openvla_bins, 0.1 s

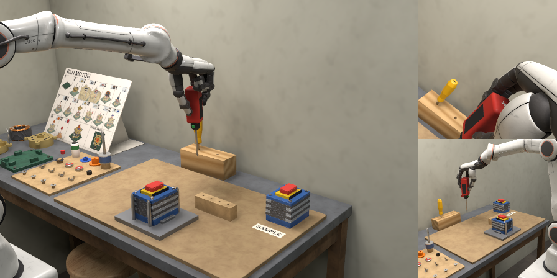R -45 -105 1559, 17 83 53, 52 -53 67, 39, tips 21 36 176, 34 92 178, 9 99 177, -14 61 80, -31 59 72. Base. Camera 1496, -2 -94 -33

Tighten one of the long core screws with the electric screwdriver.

119 134 113 128 114 124 45 128 128 128 128 128 128 128 128 128 128 128 128 128 128 128 128 128 128
